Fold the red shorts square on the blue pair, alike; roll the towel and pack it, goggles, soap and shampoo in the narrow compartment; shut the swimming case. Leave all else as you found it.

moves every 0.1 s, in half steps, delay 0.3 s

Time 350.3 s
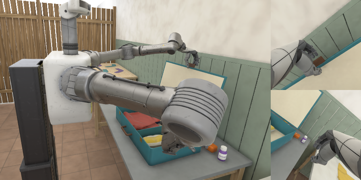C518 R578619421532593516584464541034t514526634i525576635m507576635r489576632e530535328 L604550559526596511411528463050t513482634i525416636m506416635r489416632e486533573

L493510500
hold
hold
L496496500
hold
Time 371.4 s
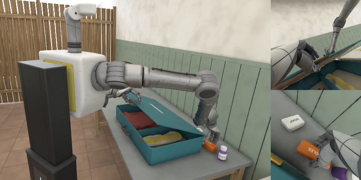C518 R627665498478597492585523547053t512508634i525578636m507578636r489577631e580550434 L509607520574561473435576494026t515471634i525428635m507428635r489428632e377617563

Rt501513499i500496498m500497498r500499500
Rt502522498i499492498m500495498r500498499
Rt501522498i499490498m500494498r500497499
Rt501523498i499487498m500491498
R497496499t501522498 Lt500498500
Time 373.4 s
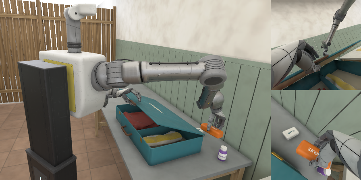C518 R630636496480598493585521549048t512510634i525574636m507575636r489575632e579531423 L509607520574561473435576494026t515470634i525428635m507428635r489428632e377617564

R497496499t501523498
R498494497t501523498
R499484479501498497500t501523498
R502472461502494496500t501523498 Lt500499500
R502466451502492496500t501523497
R500468451502494496500t501523497
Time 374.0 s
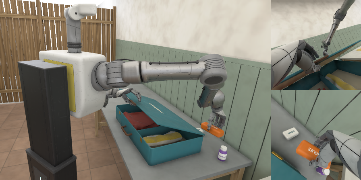C518 R630634493481598493584520550048t512510634i525574636m507575636r489575632e578530421 L509607520574561473435576494026t515470634i525428635m507428635r489428632e377617564

R497472450502494496500t501523497e487480461
R495476451502492496500t501523498r500496499e486480462 L498496501t500499500
R494480452502492496500t501523498 L501488502499500503500
R491486451502492496500t501523498 L505480504498500508500
R489490448501488497500t501523497 L509474504499500513500e535446556
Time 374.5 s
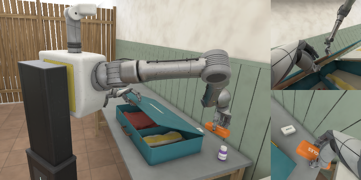C518 R631627481485599494582515556048t512510634i525574636m507575636r489575632e574524408 L509607520574561473435576495026t515471634i525428635m507428635r489428632e377617564

R486492447501482497500t501523497 L510470505500498514500e542438559
R482494445502478496500t501523497 L512464504501494516500e551436555
R478494443502478496500t501523498 L515462505500490519500e561432552
R476494442501478497500t501523498 L519456504501488521500
R473494446501478497500t501523498 L522454505503488524500
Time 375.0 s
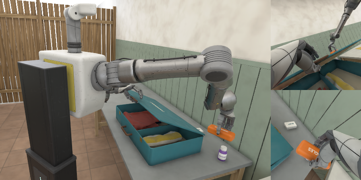C518 R628625467490599494573512567048t512510634i525574636m507575636r489575632e569521396 L512601521568568474428569492027t515471634i525428635m507428635r489428632e386605576

R469494454502480499500t501523497 L524452508504486526500
R467496462502480499500t501523497 L527450509506484525500
R465498470502478499500t501523497 L530450510505484523500
R462498474500476500500t501523497 L532448510507482522500t500498500
R459496476498476501500t501523498 L536448513507482522500e584398506
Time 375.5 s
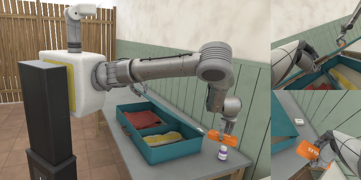C518 R621624453493600494559509581048t512510634i525574636m507575636r489575632e562518385 L518590524555582483416552483027t515471634i525428635m507428635r489428632e406584586

R460496478498478501500t501523498 L542446514508482524500
R460498478500478500500t501523497 L546448516509482525500
R460498478500476500500t501523497 L546450514510482524500t500497500
R458498479498476501500t501523497 L547452515510484524500
R458496482498478501500t501523497 L549454519509484522500
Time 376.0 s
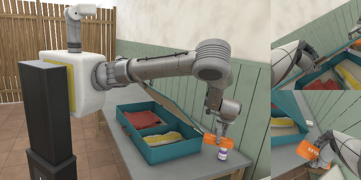C518 R612624446495600493540508591048t512510634i525574636m507575636r489575632e557516379 L529577528537593495411535471027t515471634i525428635m507428635r489428632e427558587

R460496485500478500500t501523497 L550456520509488518500
R459496488500476500500t501523497 L549458519508492514500
R459498491498478501500t501523497m499491497 L549462521505496504500
R459498495497480502500t501523498 L549466521503498498500t500498499
R455498504495480503500t501523498r501496499e497506495 L547472522504498495500e523480483
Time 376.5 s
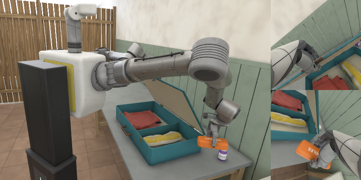C518 R601624442497600492519508598048t512510634i525574636m507575636r489575632e552516374 L542566533519598506409520463026t515470635i525428635m507428635r489428632e443537580

R454498513497480502500t501523498 L546474521503500493500
R452500518497480502500t501523497 L545476519503500493500
R452502521497480502500t501523497 L543480520501500494500
R455502526497480502500t501523497 L541484519501500494500t501496499
R457502529497480502500t501523497 L539486518501500494500
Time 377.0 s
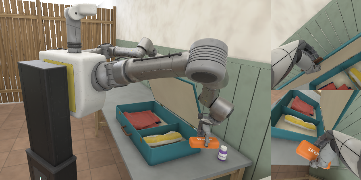C518 R589625444498599488498512599048t512510634i525574636m506575636r489574632e551516372 L557558539522597509410523463027t515471634i525428635m507428635r489428632e449532575

R458502535496482500500t501523498 L536488515
R458502543496484500500t501523498 L533488515502500496500
R456502554497486499500t501523498 L529490512t500498500
R456504561497488499500t501523497 L524492511502500496500
R455506564496488500500t501523497 L520494509t500499500
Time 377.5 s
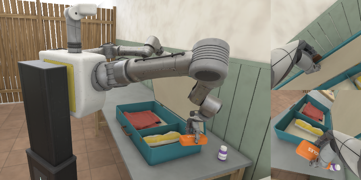C518 R578626454499599484481516597048t512510634i525574636m506575636r489574632e555516377 L568555544524597510411526463025t515469634i525428635m507428635r489428632e454531570

R456506565496486498500t501523497 L516496507501500497500
R459508559496486498500t501523498 L508496505
R458510550497488499500t501523498 L498496501501500497500
R461516543497490499500t501523498 Lt500499500
R464522537t501523497i499488496
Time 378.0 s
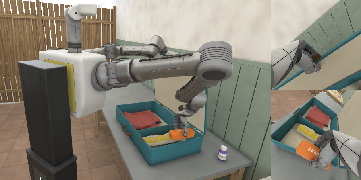C518 R568629469502598480470520593048t512510634i525574636m506575636r489574632e565518389 L573554546525596511411527463025t515470634i525428635m507428635r489428632e457531567

R463532531499496498500t501523497e527518551 L497498499
R464540525499496498500t501523498 Lt500500501
R468540520499496498500t501523498 Lt500500501
R469538510500496500500t501523498 Lt500500499
R471534499t501523498 Lt500500499
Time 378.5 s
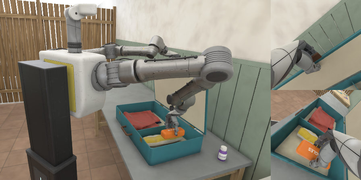C518 R559637479505597477464523591048t512510634i525574635m506575636r489574632e572523402 L573554546526596511411528463026t515470634i525428635m507428635r489428632e457531567

R472532494t501523498
R473532491t501523498
R473530491t501523498r499496499
R473530491t501523498
R471528492t501523498
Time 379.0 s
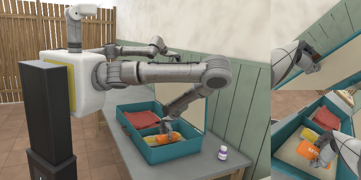C518 R552647479505597477463523590048t512510634i525574635m506574635r489574632e575532407 L573554546526596511411528463026t515470634i525428635m507428635r489428632e457531567

R469528489t501523498
R472524489t501523498
R481514493t501523498
Rt501523498
Rt501523498
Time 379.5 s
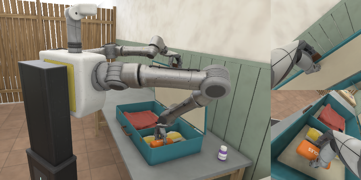C518 R545655477505597477463523590048t512510634i525574635m506574635r488574631e576540406 L573554546526596511411528463026t515470634i525428635m507428635r489428632e457531567

Rt501523498
Rt501523498
R494502494t501523498
R490510492t501523498
R489512490t501523498
R490512492t501523498
R490514492t501523498
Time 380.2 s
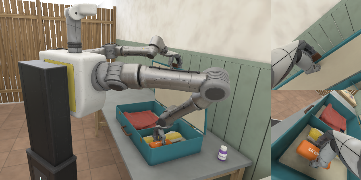C518 R544656476505597477463523590048t512510634i525574635m506574635r488574631e576542406 L573554546526596511411528463026t515470634i525428635m507428635r489428632e457531567

R491514494t501523498
R493514497t501523498
R493514497t501523498
R496510498t500523498
R497502499t500523498
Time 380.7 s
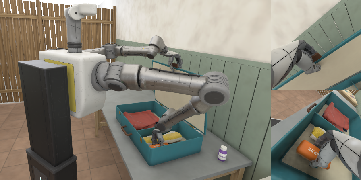C518 R542661474505597477463523590048t512510634i525574635m506574635r488574631e575546405 L573554546526596511411528463026t515470634i525428635m507428635r489428632e457531567

Rt500523498
Rt500523498
R498498497t500518499i499491498m500494498
R499496491t500506500i500497499m500498499r500499500
R501494487t500499500i500501500m500501500r500501500
R501496490
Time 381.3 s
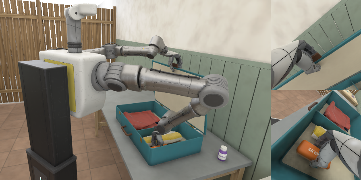C518 R542663474505597477463523590048t512509634i525574635m506574635r488574631e575548405 L573554546526596511411528463026t515470634i525428635m507428635r489428632e457531567

Ri500501500m500501500r500501500
Rt500499500i500501500m500501500r500501500
Rt500497500i500503500m500503500r500503500
Rt499495500i500508500m500508500r500508500
Ri500512500m500512500r500512500
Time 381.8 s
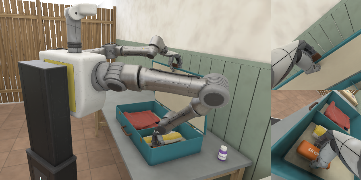C518 R543662472505597478463523590052t512508634i525576635m506576636r488575632e575546404 L573554546526596511411528463026t515470634i525428635m507428635r489428632e457531567

Rt500501500i500510500m500510500r500512500
R497496499t500502500i500507500m500507500
R497490502t500503500
R497484502t500503500
R499478503
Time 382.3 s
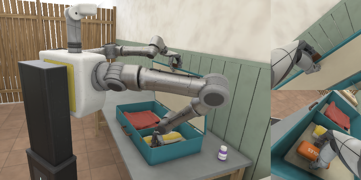C518 R542662472505597477463523590068t511505634i525589635m507589636r488590632e575546404 L573554546526596511411528463026t515470634i525428635m507428635r489428632e457531567

R502472503t500502500
R506464506t500502500
R513456509t500502500
R517452508t500503500
R514460508e498462508
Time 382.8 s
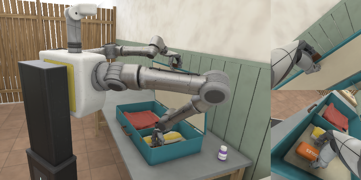C518 R543657473505597478463523590067t512507634i525590635m507591636r488591632e575541403 L573554546526596511411528463026t515470634i525428635m507428635r489428632e457531567

R507478503
Rt500501500
hold
hold
hold
